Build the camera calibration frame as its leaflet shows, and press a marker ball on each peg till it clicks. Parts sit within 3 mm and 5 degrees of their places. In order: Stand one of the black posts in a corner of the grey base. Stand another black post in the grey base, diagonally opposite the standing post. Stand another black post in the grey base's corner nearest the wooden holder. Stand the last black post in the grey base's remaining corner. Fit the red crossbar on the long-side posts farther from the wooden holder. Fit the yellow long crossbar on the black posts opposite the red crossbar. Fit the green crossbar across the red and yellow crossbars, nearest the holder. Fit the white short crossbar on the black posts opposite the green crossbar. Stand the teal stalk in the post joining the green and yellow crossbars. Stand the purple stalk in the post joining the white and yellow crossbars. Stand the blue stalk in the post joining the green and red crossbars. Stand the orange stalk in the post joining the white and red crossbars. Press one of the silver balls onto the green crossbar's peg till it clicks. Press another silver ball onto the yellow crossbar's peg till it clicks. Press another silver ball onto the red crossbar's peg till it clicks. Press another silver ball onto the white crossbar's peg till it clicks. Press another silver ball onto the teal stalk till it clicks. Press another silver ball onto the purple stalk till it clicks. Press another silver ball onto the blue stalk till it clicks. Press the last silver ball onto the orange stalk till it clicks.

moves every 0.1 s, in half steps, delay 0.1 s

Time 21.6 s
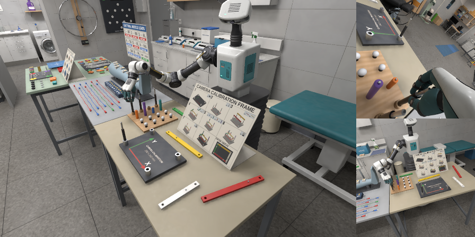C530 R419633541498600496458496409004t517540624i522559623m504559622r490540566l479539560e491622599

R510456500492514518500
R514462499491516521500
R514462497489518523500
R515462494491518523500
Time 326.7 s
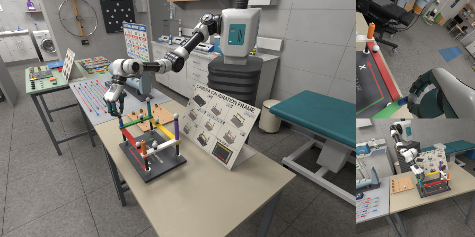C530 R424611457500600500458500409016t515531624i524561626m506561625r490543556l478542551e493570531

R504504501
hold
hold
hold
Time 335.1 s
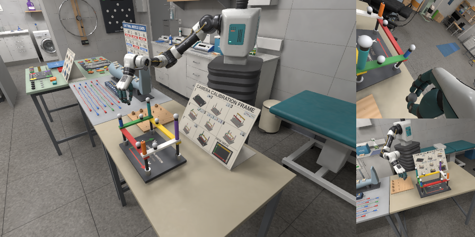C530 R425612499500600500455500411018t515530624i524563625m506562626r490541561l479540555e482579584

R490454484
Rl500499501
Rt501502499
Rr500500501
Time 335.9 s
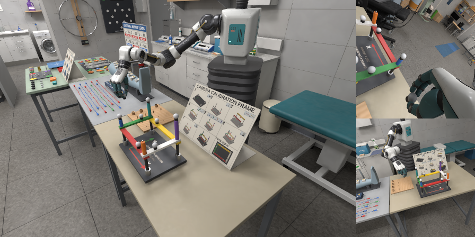C530 R422603496500600500455500411018t516530624i524563625m506562625r490541562l479539556e481577577

B505507516
B510514533
B514521550
B517526561
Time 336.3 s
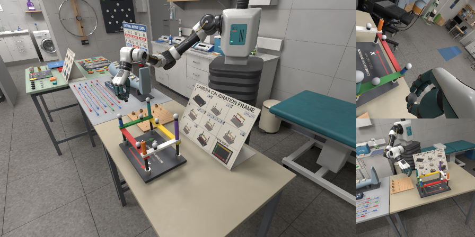C530 R429602482501600499460500408018t516530624i524563625m506562625r490541562l479539556e482577569

B519528566
B519528565
B517525560
B514521550
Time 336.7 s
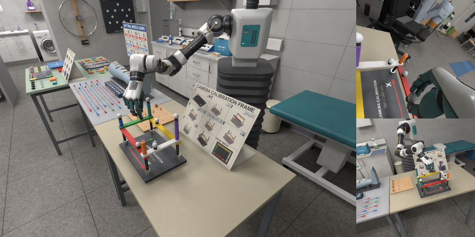C530 R455603439500600501479501402018t516530624i524563625m506562625r490541562l479539556e490577537

B510514535
B505507518
hold
hold
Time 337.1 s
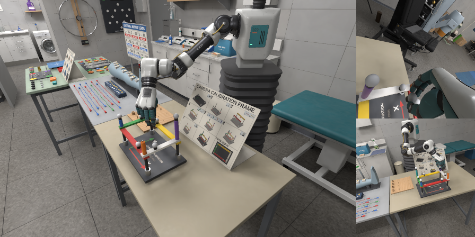C530 R469603423500600500487500401018t516530624i524563625m506562625r490541562l479539556e496577520

hold
hold
hold
hold
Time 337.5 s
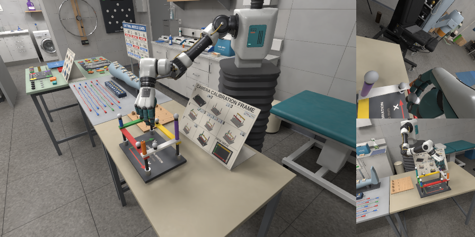C530 R469603423501600500487500401018t516530624i524563625m506562625r490541562l479539556e497577520

hold
hold
R495490487
R488484470500502500500
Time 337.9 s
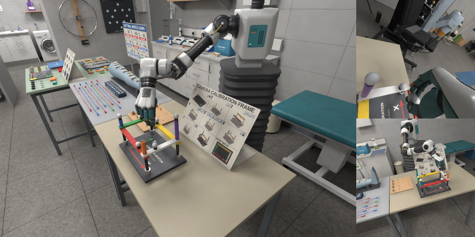C530 R469603423500600500487500401018t516530624i524563625m506562625r490541562l479539556e497577519

R481474447500504500500
R473470432500504502500
R471468425499504502500
R472474429499504502500
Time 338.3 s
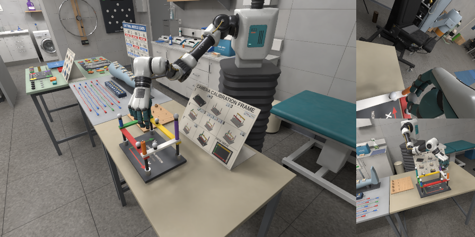C530 R464598412500600500485500401018t516530624i524563625m506562625r490541562l479539556e502576506

R482494451
R491512473500502502500
R496524493
R500520500
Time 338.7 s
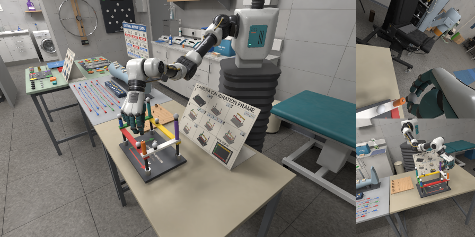C530 R460599403500600501483501401018t516530624i524563625m506562625r490541562l479539556e508568491

R503512503
Rt499503500
R502496501
hold
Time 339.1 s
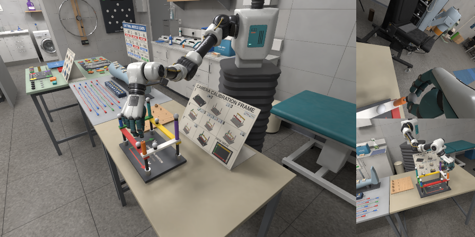C530 R460602403500600500483500401018t516530624i524563625m506562625r490541562l479539556e509569491

hold
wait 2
R503494505
hold
hold
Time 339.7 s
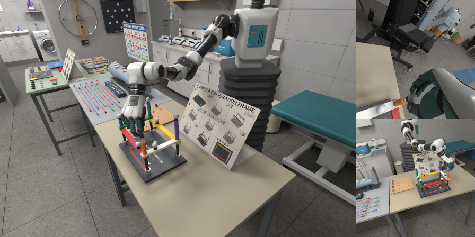C530 R460602403500600500483500401018t515530625i524563625m506562626r490541562l479539556e509569491

hold
Rt501505498i499498499
R504500501t501509497i499496499m500496498r500500498l500501499
R504504501t501510497i499495499r500500497l501501498
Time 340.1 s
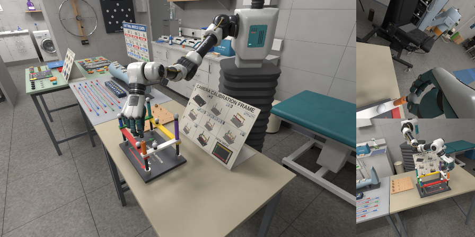C530 R460602403500600500483500401017t515531624i524563625m506562626r490541562l479539556e508569491

R504506501m500495498
R504506501r500501497l500501498
R504506501l500500498
R504506501t501510497r500501497l500500498
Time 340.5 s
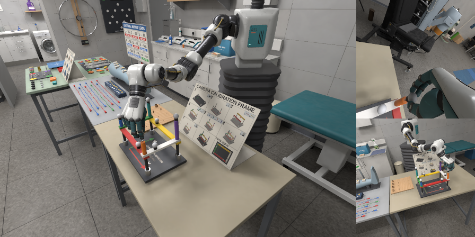C530 R460603403500600500483500401016t515531624i524563625m506562625r490541559l479541554e509569491

R503506503i499495498l500501498
R503508503r500501498l500501498
R503508503t501510497i499494498
R503506503t501511497m500495498
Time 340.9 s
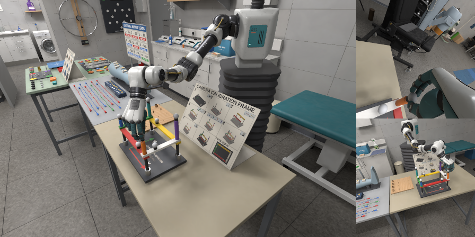C530 R460606403500600500483500401016t515531624i524563625m506562625r490542556l478542551e509570491

hold
Rm500494498
hold
Rt501512497
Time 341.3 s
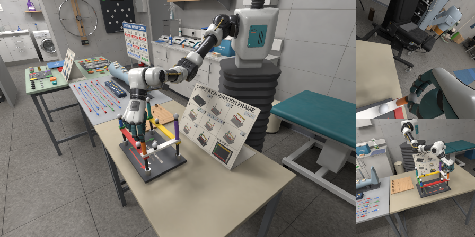C530 R460607403500600500483500401016t515531624i524563625m507562625r490543556l478542551e509570491

R502496501
hold
Rt501513496i499493498
hold
R503496503t502521493i498489497m499490496
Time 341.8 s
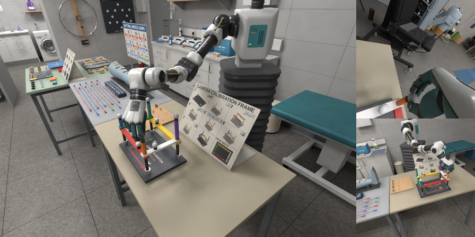C530 R460607403500600500483500401016t515532624i524563625m507562625r490543556l478542551e509570491

R503498503t503528488i497485495m499486493
R503500503t503529488
R503502503t503529487i497484494m499485493
R503504503
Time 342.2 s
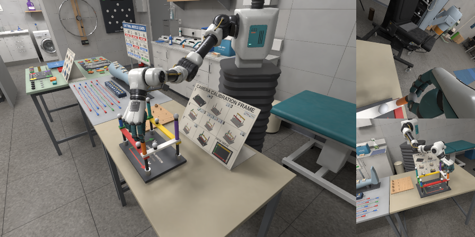C530 R460607403500600500483500401014t516533624i524562625m506561625r490543556l478542551e509570491

R503508503
R503510503
R505512503
R503516503
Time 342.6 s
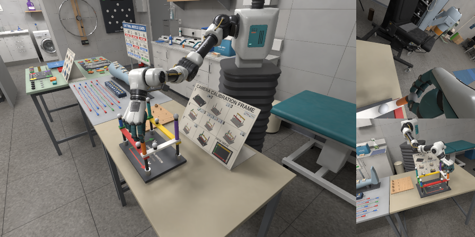C530 R460607403499600500483499401014t516533624i523563625m505561625r490543556l478542551e509570491

R503518503
R503520503
hold
hold
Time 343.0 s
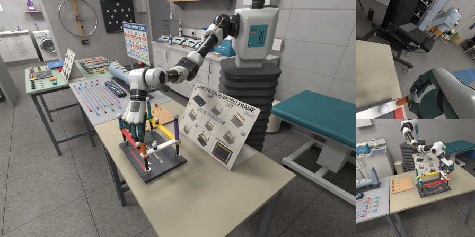C530 R460608403499600499483499401014t516533623i523562625m505561625r490543556l478542551e510570491

R503520503
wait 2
R503514503t501515495i499492497m500493497
R503510503t500500501i500499500m500499500
R503506503t500498500i500502500m500502500
R505502503t500496500i500504500m500504500
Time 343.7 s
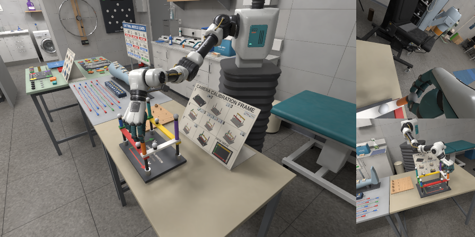C530 R460608403499600499483499401015t515532624i523563625m505561625r490543556l478542551e510570491

R505496503t500491499i500510500m500511500r500499502l500499501
R505486503t500490500i500510500m501510500r500497503l501497503
R505476505t500493500i500506500r500498506l500498505
R503468505t500498501i500501500r500499504
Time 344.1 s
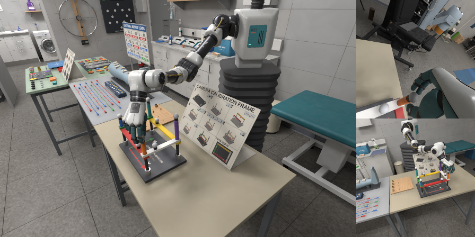C530 R460608403500600500483500401032t515524624i523571625m505570625r490541558l478540552e510571491

R505454505498500500500r500500503l500500502
R507446511496500501500r500500502l501500502
R519444526493500504500r500500502
R529446544489502507500r500500502
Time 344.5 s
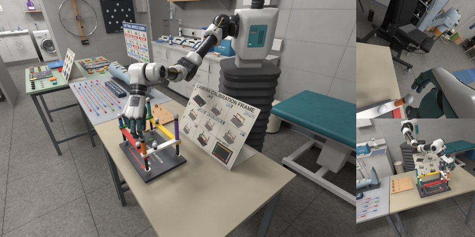C530 R461601404499600499483499401036t515521625i523573625m506572625r490540562l478539556e508570492

R539446556488500509500r500500502l500500502
R545440565486500510500r500500502
R550438570484500512500l500500502
R553438572484500510500
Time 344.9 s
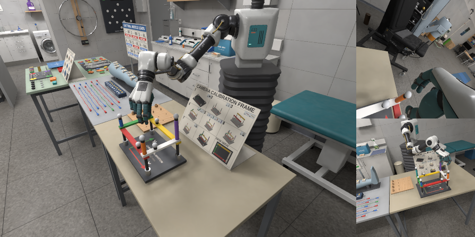C530 R467591413493599491483490402036t515521625i523573625m506572625r490540565l479539558e501577509

R552442568484500510500
R542450555487500507500
R534464539491498504500
R521478519
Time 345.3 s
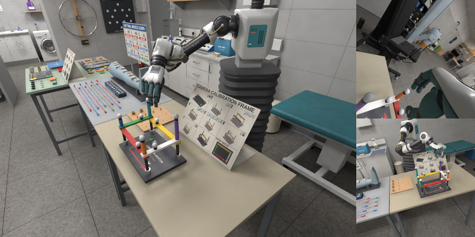C530 R475580425485597481484478404036t515521625i523573625m506572625r490540565l479539559e487567533

hold
hold
hold
hold
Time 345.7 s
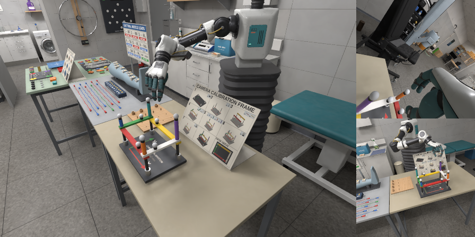C530 R478578428485597479484476404036t515521625i523573625m506572625r490540565l479539560e482556540

hold
hold
R503498497
hold
hold
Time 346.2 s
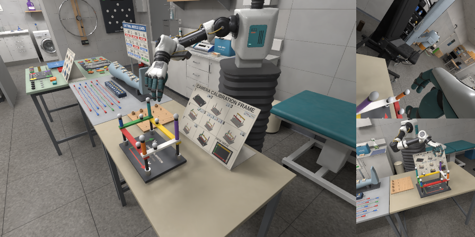C530 R478578428485597479485476404036t515521625i523573625m506572625r490540565l479539560e482557540

hold
hold
hold
hold
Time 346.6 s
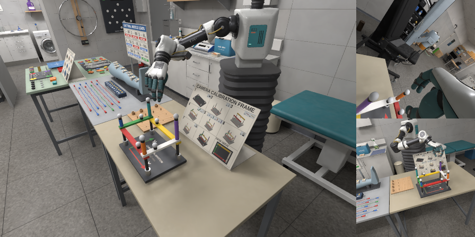C530 R478578428485597479484477404036t515521625i523573625m506572625r490540565l479539560e482558539

hold
hold
hold
hold
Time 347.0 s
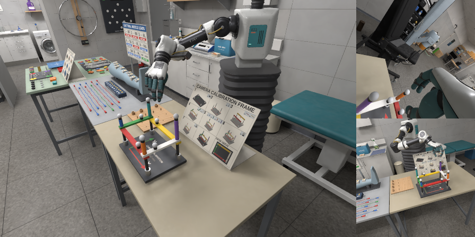C530 R478578428485597479484477404036t515521625i523573625m506572625r490540565l479539560e482558539

done
